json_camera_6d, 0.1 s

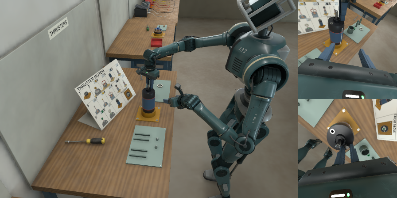R 5 -82 1417, -1 80 61, -80 -37 48, 16. L 129 0 1290, -37 -7 92, 90 -25 35, 75. Base. Camera 990, 0 -80 -60
{"right": {"position": [0.005, -0.082, 1.417], "rotation": [-0.603, 0.480, -0.637, -0.798, -0.370, 0.476], "gripper": 0.016}, "left": {"position": [0.129, 0.000, 1.290], "rotation": [-0.206, -0.965, -0.161, 0.904, -0.250, 0.345], "gripper": 0.075}, "base": [0.000, 0.000, 0.000]}

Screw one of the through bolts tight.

{"right": {"position": [0.004, -0.082, 1.418], "rotation": [-0.259, 0.582, -0.771, -0.966, -0.163, 0.201], "gripper": 0.018}, "left": {"position": [0.130, 0.000, 1.289], "rotation": [-0.205, -0.965, -0.161, 0.904, -0.250, 0.346], "gripper": 0.075}, "base": [0.000, 0.000, 0.000]}
